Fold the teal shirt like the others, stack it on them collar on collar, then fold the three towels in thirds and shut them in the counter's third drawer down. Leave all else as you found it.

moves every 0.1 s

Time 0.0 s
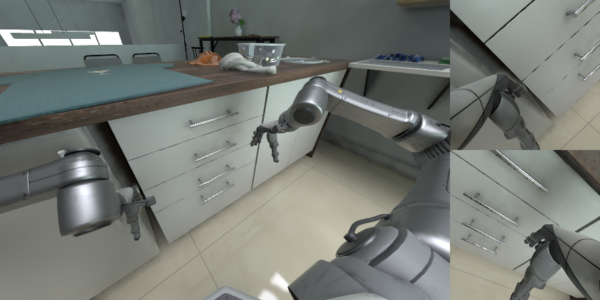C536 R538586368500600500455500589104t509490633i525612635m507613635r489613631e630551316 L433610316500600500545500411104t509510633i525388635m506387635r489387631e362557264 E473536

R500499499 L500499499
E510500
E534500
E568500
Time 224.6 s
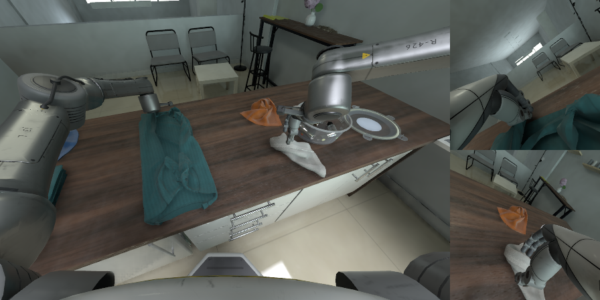C549 R557594351500600501525499597045t514520634i525581635m506581635r489582631e624505297 L400626443480590539542544420000t517456635i525447635m509445636r489449631e402548329 E500549

Lt506458476
L500499499t506458476
Lt506458476
Lt506458476
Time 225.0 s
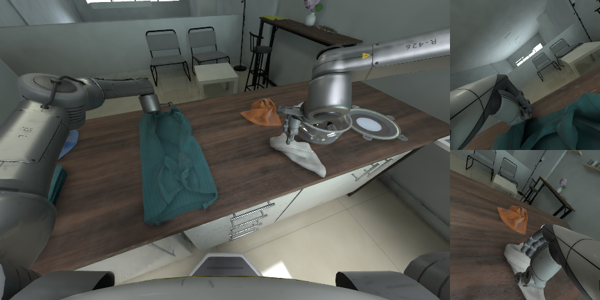C549 R557594351500600501525499597045t514520634i525581635m506581635r489582631e624505297 L400626443479590539542544420000t517456635i525447635m509445636r489449631e402548329 E500549

Lt506458476
Lt506458476
Lt506458476
Lt506458476
Lt506458476
Lt506458476
Lt506458476
Lt506458476
Lt506458476
Lt506458476
Lt506458476
Lt506458476
Lt506458476
Lt506458476
Lt506458476
Lt506458476
Lt506458476
Lt506458476
Lt506458476
Lt506458476
Lt506458476
Lt506458476
Lt506458476
Lt506458476
Lt506458476
Lt506458476
Lt506458476
Lt506458476
Lt506458476
Lt506458476
Lt506458476
Lt506458476
Lt506458476
Lt506458476
Lt506458476
Lt506458476
Lt506458476
Lt506458476
Lt506458476
Lt506458476
Lt506458476
Lt506458476
Lt506458476
Lt506458476
Lt506458476
Lt506458476
Lt506458476
Lt506458476
Lt506458476
Lt506458476
Lt506458476
Lt506458476
Lt506458476
Lt506458476
Lt506458476
Lt506458476
Lt506458476
Lt505464480i494519490m496511493r500497500
Lt501485492i498503497m498500497r500488501
Lt498509499i500485501m499488499r500483501
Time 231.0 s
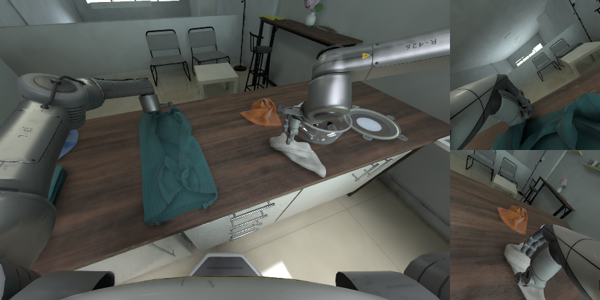C549 R557594351500600501525499597045t514520634i525581635m506581635r489582631e624505297 L400626443480590539542544420000t518454634i526446635m506445635r489445631e402548329 E500549

Lt497519501i499485500m501481500r500482500
Lt496523502i501483501m500482501
Lt498513501i499490500m500490500r500493499
Lm500498500r500497500
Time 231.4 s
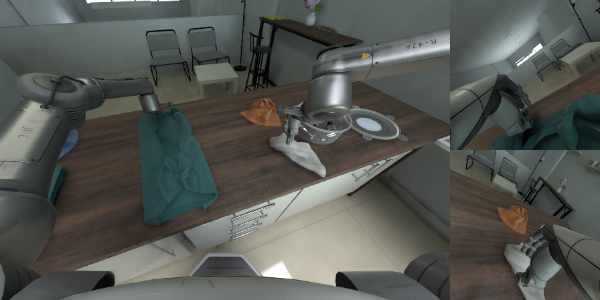C549 R557594351500600501525499597045t514520634i525581635m506581635r489582631e624505297 L400626443480590539542544420025t515469634i526429636m507426635r489428631e402548329 E500549

Lt499505501i499499500
Lm500502500
Lt499505501
hold
Lt499506501
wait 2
Lt499507501
L500496498t498510501i500497500m500497500r500498500
L499486499499501499500t498514500i500494499m500494500r500494500
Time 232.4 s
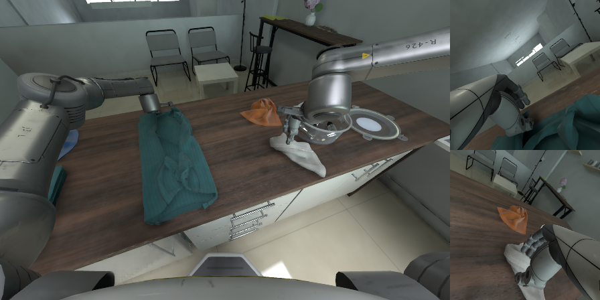C549 R557594351500600501525499597045t514520634i525581635m506581635r489582631e624505297 L400626443480590539542544420031t515473634i524426636m507426635r489425631e402548329 E500549

L498475499498501499500t498514500i500494500m500494500r500494500
L498469500498500499500t499503500
L501469493497501498500t501496500
L506470478494504497500
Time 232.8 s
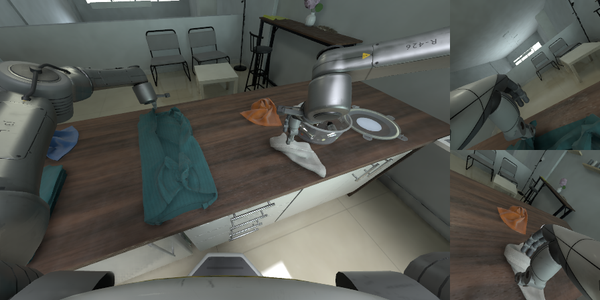C549 R557594351500600501525499597045t514520634i525581635m506581635r489582631e624505297 L400617443481591536542541419048t513484634i525420636m507420635r489419631e398540327 E500549

L510471465492506496500
L512470460491507496500t500498500
L513470459490507496500
L513471459490507496500
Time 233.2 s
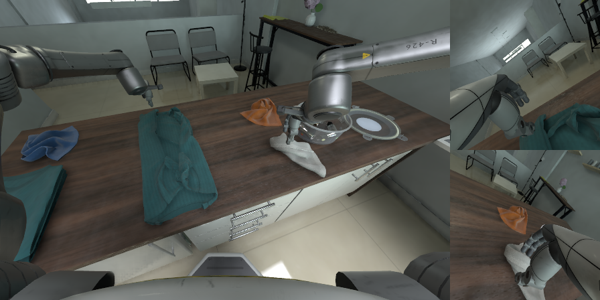C549 R557594351500600501525499597045t514520634i525581635m506581635r489582631e624505297 L405603427489596526535528411043t514479634i525420636m507420635r489419631e386527317 E500549

L514476458491506496500
L517485456492505497500
L519494453494505498500e487485482
L521497452495504499500
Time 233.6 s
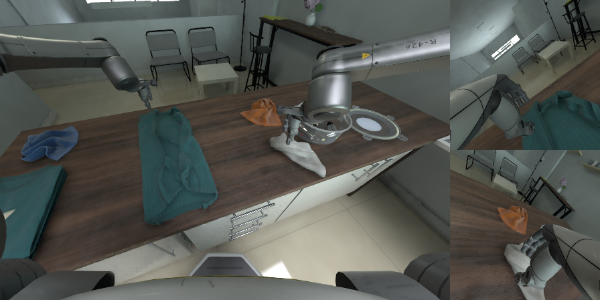C549 R557594352500600501525499597045t514520634i525581635m506581635r489582631e624505297 L411596411494598518530519406042t514479634i525420636m507420635r489419631e378518307 E500549

L521498452495504499500
L521498453495504499500
L520498453495504499500
L521498452495504499500
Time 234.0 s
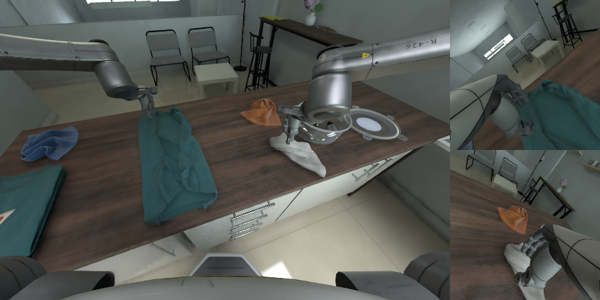C549 R557594352500600501525499597045t514520634i525581635m506581635r489582631e624505297 L419596392496599513524513404042t514479634i525420636m507420635r489419631e372514299 E500549

L521497452495504499500
L521497453495504499500e494492488
L521498453495504499500e496492490
L521498453495504498500e497493491
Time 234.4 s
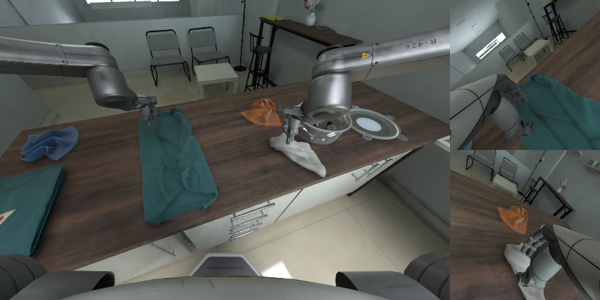C549 R557594352500600501525499597045t514520634i525581635m506581635r489582631e624505297 L429595370498600507518507402042t514479634i525420636m507420635r489419631e369511293 E500549

L521498452495503499500
L521498453495504499500
L518499460496503499500
L510499477
